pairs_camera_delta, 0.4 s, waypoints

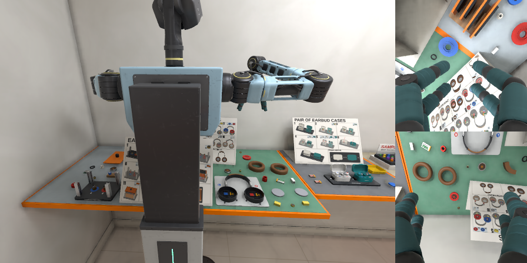R 286 -125 953, 0 94 34, -100 -1 2, 112, tips 19 -66 131, 19 66 131, -19 66 131, -19 -66 131. L -172 -55 1015, 1 95 30, -55 -25 80, 30, tips 19 23 131, 19 -23 131, -19 -23 131, -19 23 131. Base. Camera 590, 0 -94 -35

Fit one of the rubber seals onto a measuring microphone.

R: position x=+1 y=+0 z=+0 index index_x=+0 index_y=+0 index_z=+0 | L: position x=+91 y=+146 z=+4 rotation rx=+1.6 ry=+7.1 rz=+2.9 grip=+1 thumb thumb_x=+0 thumb_y=+0 thumb_z=-1 index index_x=+0 index_y=+0 index_z=+0 middle middle_x=+0 middle_y=+0 middle_z=+0 ring ring_x=+0 ring_y=+0 ring_z=+0 | base forward=+0 left=+0 turn_left=+0.0
